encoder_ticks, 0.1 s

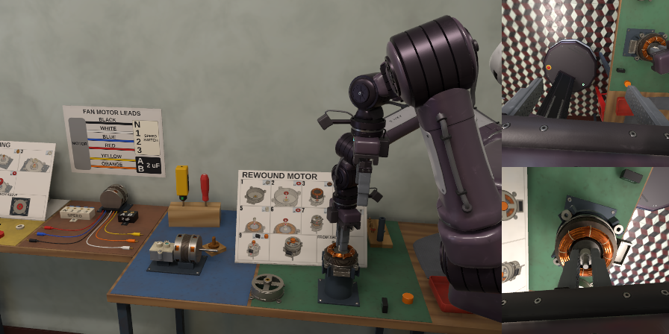R joints 113 39 -122 109 -69 12 110, 457 -178 961, 0 0 -100, -73 68 0, 14. L joints 163 16 -117 114 -55 62 -145, 342 21 1227, 0 0 -100, 41 -91 0, 110. Torso joints 755. Base. Camera 20 895 1606, 54 -77 -35, -82 -57 0
3338,2490,664,3287,1267,2180,3300,14,3899,2233,722,3344,1423,2750,398,110,755,0,0,2048

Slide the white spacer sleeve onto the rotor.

3337,2490,664,3287,1267,2180,3300,29,3899,2233,722,3344,1423,2750,398,110,755,0,0,2048
